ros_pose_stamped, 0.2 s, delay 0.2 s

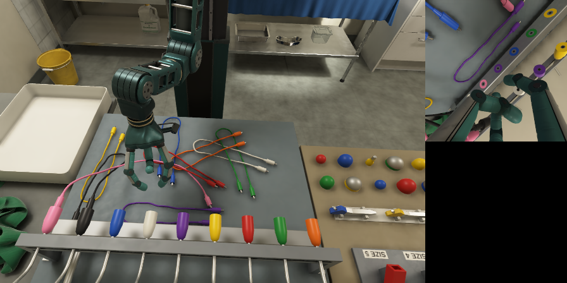R 496 -78 985, 65 16 -74, 71 23 67, 35, tips 0 30 106, 21 12 152, -21 12 152. Base. Camera 780 68 1526, -61 0 -79, -3 100 3
pose: {position: {x: 0.4955, y: -0.0778, z: 0.9847}, orientation: {x: 0.557, y: 0.749, z: 0.277, w: 0.228}}
gripper: {position: 0.0349}
thumb: {thumb_x: 0.0000, thumb_y: 0.0296, thumb_z: 0.1061}
index: {index_x: 0.0206, index_y: 0.0119, index_z: 0.1521}
middle: {middle_x: -0.0206, middle_y: 0.0119, middle_z: 0.1523}
base: {forward: 0.0000, left: 0.0000, turn_left: 0.000}

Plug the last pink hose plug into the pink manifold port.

pose: {position: {x: 0.4810, y: 0.0127, z: 0.9451}, orientation: {x: 0.530, y: 0.790, z: 0.253, w: 0.177}}
gripper: {position: 0.0347}
thumb: {thumb_x: 0.0000, thumb_y: 0.0296, thumb_z: 0.1060}
index: {index_x: 0.0203, index_y: 0.0117, index_z: 0.1516}
middle: {middle_x: -0.0206, middle_y: 0.0116, middle_z: 0.1524}
base: {forward: 0.0000, left: 0.0000, turn_left: 0.001}
